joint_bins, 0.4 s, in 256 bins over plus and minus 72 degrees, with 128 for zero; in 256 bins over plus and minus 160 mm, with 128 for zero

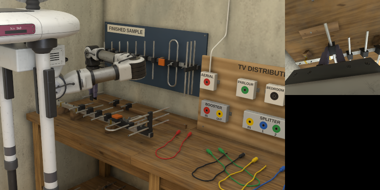R joints 30 98 -84 117 -81 92 -95, 616 208 123, 0 -1 -100, 5 -100 1, 21. Torso joints 647. Base. Camera -581 -1287 665, 70 66 -27, 69 -72 3

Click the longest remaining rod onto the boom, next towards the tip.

114 130 128 137 130 125 151 0 128 128 128 128
